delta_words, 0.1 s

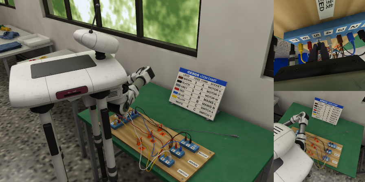R -167 1007 1461, 48 71 -51, 73 0 68, 12. Base. Camera 1080, -2 48 88, 100 5 0

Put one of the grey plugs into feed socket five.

R down 13 away 1 tipaway 0 close 12 B500500500
